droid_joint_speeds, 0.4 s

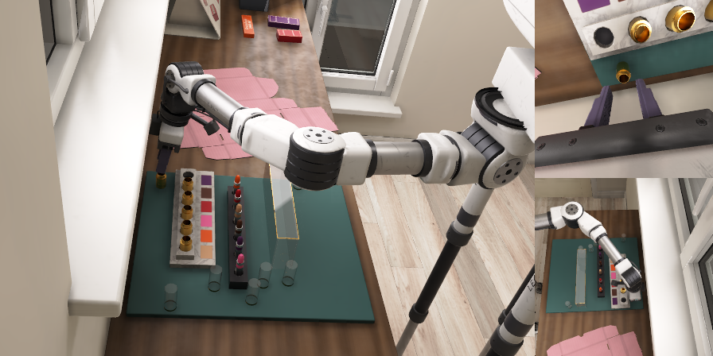R joints -17 93 96 75 94 79 121, 861 -205 884, 19 1 -98, -1 100 0, 36. Torso joints 636. Base. Camera 803 848 1723, -14 -76 -63, -99 7 13

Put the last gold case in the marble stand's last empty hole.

[0.01, -0.09, 0.07, -0.03, 0.06, -0.09, 0.00, 0.67, 0.000, 0.000, 0.000, 0.000]
